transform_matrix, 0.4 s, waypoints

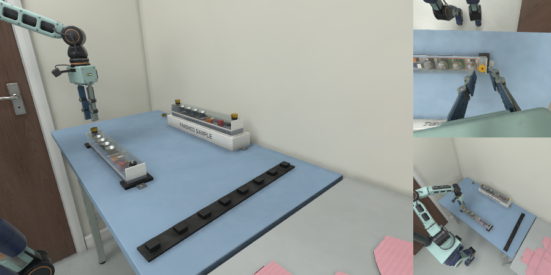R 413 195 127, 0 0 -100, -28 96 0, 36. Base. Camera 201 -825 355, 56 75 -34, 79 -61 -4
matrix: -0.959 -0.283 -0.001 0.413 -0.283 0.959 0.002 0.195 0.001 0.002 -1.000 0.127; gripper: 0.036
base: 0.000 0.000 0.000

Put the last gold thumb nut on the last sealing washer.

matrix: -0.958 -0.286 0.000 0.413 -0.286 0.958 0.001 0.195 0.000 0.001 -1.000 0.127
base: 0.007 0.014 0.000
